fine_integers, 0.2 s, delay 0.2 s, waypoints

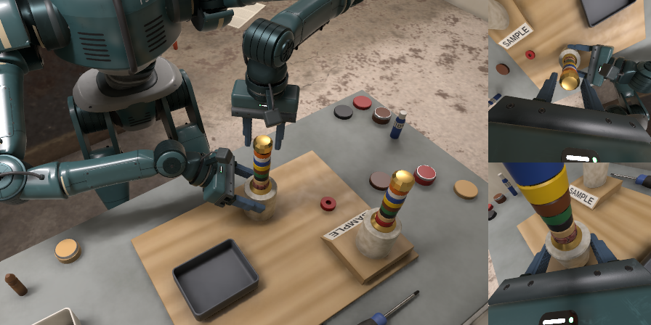R 448 167 70, 34 78 -53, 92 -40 1, 71. L 450 172 232, 0 0 -100, -54 -84 0, 46. Base. Camera 932 -81 784, -60 27 -75, 40 92 0
44790,16749,6969,-19759,-13050,-10989,7147,44997,17234,23204,-30160,8791,-34,4566,0,0,0

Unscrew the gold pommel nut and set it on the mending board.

44881,16721,6954,-19794,-12913,-10918,6158,44982,17235,23175,-23233,21058,-57,4565,14,-36,-2
